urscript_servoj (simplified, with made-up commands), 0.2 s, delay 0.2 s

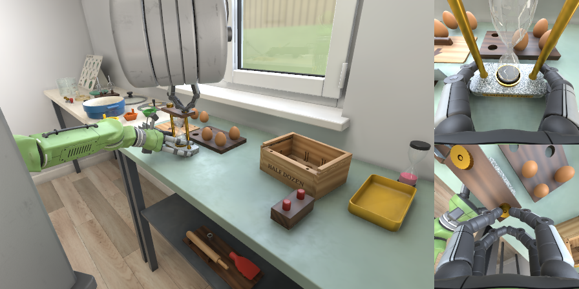R joints -23 -8 86 27 132 131 -136, 500 -19 179, 1 0 -100, 37 -93 0, 9, tips 19 -14 144, 18 11 145, -18 5 143, -18 -5 143. L joints -9 -18 13 86 60 -30 38, 532 39 30, 77 -47 -42, -52 -85 -1, 103, tips 18 64 148, 18 -55 151, -18 -73 146, -18 79 143. Torso joints 821. Base. Camera -190 -322 390, 87 25 -43, 26 -96 -4
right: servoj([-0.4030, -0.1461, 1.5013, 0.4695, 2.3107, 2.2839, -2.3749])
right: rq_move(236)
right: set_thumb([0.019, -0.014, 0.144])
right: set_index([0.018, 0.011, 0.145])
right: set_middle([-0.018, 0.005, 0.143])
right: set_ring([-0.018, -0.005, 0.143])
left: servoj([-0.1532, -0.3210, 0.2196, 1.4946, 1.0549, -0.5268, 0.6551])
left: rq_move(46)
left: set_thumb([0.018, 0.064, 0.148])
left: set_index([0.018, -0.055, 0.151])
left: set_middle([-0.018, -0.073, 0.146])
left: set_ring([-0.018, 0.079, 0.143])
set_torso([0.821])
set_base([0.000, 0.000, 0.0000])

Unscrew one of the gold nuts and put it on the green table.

right: servoj([-0.3825, -0.1298, 1.5268, 0.3884, 2.3431, 2.2303, -2.9055])
right: rq_move(255)
right: set_thumb([0.018, -0.004, 0.140])
right: set_index([0.018, -0.005, 0.137])
right: set_middle([-0.018, -0.006, 0.137])
right: set_ring([-0.018, 0.006, 0.137])
left: servoj([-0.1511, -0.3137, 0.2111, 1.4879, 1.0740, -0.5244, 0.6390])
left: rq_move(77)
left: set_thumb([0.018, 0.064, 0.149])
left: set_index([0.018, -0.045, 0.152])
left: set_middle([-0.018, -0.055, 0.151])
left: set_ring([-0.018, 0.053, 0.152])
set_torso([0.823])
set_base([0.000, 0.000, -0.0002])
